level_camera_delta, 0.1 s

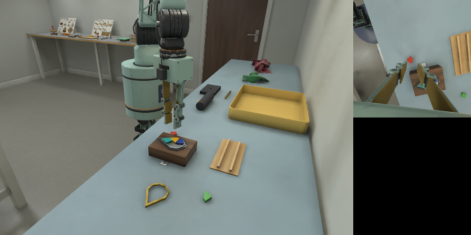R -9 382 723, 0 100 -2, 68 -2 -73, 41. Camera 462, 1 46 89, 100 -2 0

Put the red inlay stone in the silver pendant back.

R499521515502507500500
